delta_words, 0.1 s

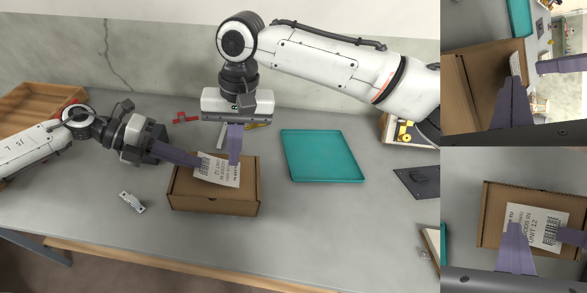R 31 389 307, 0 99 -11, -100 1 8, 0. L -58 413 313, 90 43 -8, 43 -90 -4, 0. Base. Head 4 48. Camera 1353, 0 75 66, 100 0 0

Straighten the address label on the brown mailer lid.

R left 27 down 21 away 3 tipaway 0 open 1 L left 4 down 7 tipaway 0 close 1 B500500500
